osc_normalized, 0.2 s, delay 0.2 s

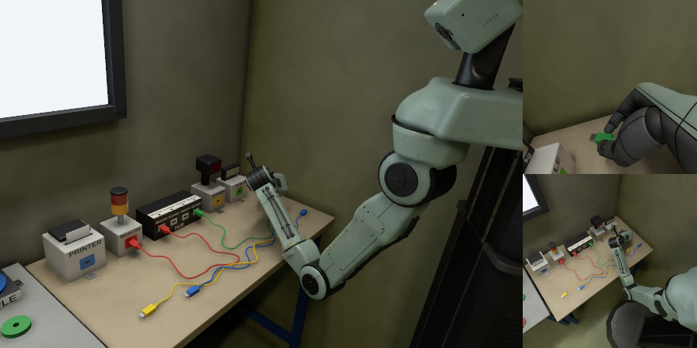R 450 -514 67, 44 -60 -67, -80 -61 2, 5, tips 21 39 148, 21 72 150, 8 54 76, -13 51 67. Base. Camera 283 722 666, 14 -91 -40, -98 -19 10

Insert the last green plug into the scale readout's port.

[0.044, 0.077, 0.002, 0.003, 0.004, 0.191, 1.00, 0.000, 0.000, 0.000, 0.000, 0.000, 0.000, 0.000, 0.000, 0.000, 0.000, 0.000, 0.000, 0.000, 0.000, 0.000]
